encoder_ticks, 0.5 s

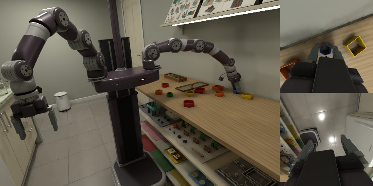R joints 38 39 8 86 0 47 -38, 425 -469 190, 0 0 -100, 0 -100 0, 94. L joints 73 79 6 43 9 33 -19, 266 784 31, 18 30 -94, 87 -49 1, 48. Torso joints 794. Base. Camera 1040 -303 478, -88 34 -33, 39 91 -10
2477,2492,2141,3028,2048,2581,1619,94,2874,2942,2116,2539,2147,2418,1836,48,794,0,0,2048

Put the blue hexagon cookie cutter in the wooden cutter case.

2477,2492,2140,3028,2048,2581,1619,94,2874,2925,2124,2555,2149,2408,1828,30,794,0,0,2048
